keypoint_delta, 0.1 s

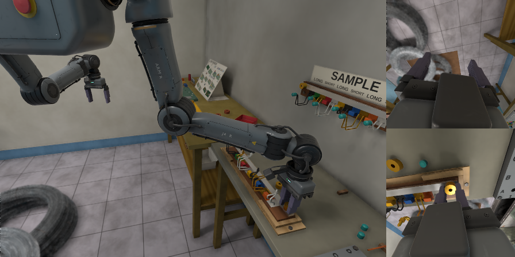R 301 511 460, 0 100 0, 28 0 -96, 25. L -526 386 1087, 0 100 0, 99 0 -15, 94. Base. Camera 1387, 0 46 89, 100 0 0

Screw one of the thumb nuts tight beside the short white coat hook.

R500500502519500477485500525 L500500500 B500500500
